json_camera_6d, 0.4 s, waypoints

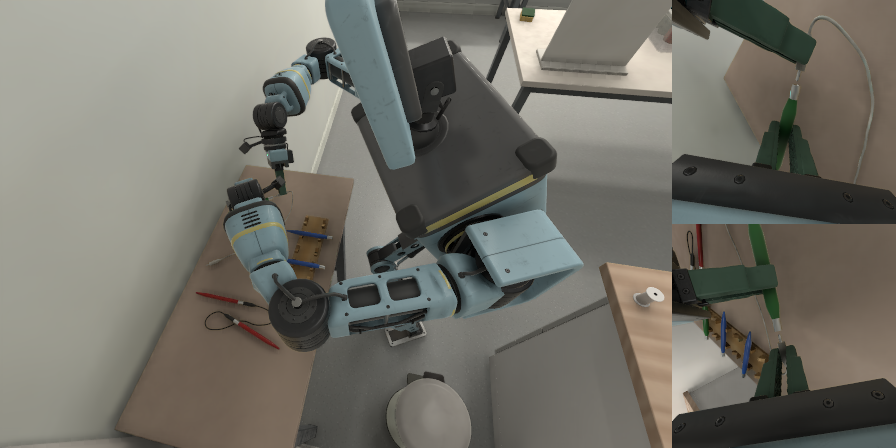R -160 -100 892, 9 93 35, -30 -31 90, 8. L -238 -59 876, -19 0 98, 34 94 7, 14. Base. Camera 750, -4 -55 -84
{"right": {"position": [-0.160, -0.100, 0.892], "rotation": [-0.948, 0.191, -0.254, -0.304, -0.309, 0.901], "gripper": 0.008}, "left": {"position": [-0.238, -0.059, 0.876], "rotation": [0.920, -0.350, 0.178, 0.344, 0.937, 0.066], "gripper": 0.014}, "base": [0.000, 0.000, 0.000]}

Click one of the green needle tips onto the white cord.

{"right": {"position": [-0.163, -0.099, 0.891], "rotation": [-0.948, 0.191, -0.254, -0.304, -0.309, 0.901], "gripper": 0.000}, "left": {"position": [-0.236, -0.060, 0.876], "rotation": [0.921, -0.345, 0.182, 0.340, 0.939, 0.058], "gripper": 0.000}, "base": [0.000, 0.000, 0.000]}
